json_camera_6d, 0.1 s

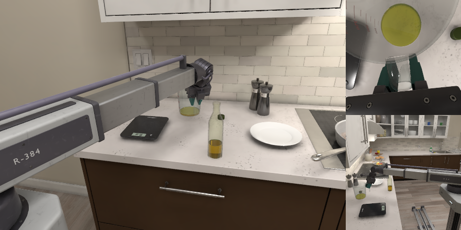R 99 -65 1099, -8 62 78, 97 -13 20, 22. Base. Camera 529, -4 -91 -41
{"arm": {"position": [0.099, -0.065, 1.099], "rotation": [-0.226, -0.777, 0.587, 0.970, -0.129, 0.204], "gripper": 0.022}, "base": [0.000, 0.000, 0.000]}

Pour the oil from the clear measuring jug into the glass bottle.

{"arm": {"position": [0.098, -0.067, 1.099], "rotation": [-0.226, -0.781, 0.583, 0.970, -0.129, 0.204], "gripper": 0.000}, "base": [0.000, 0.000, 0.000]}
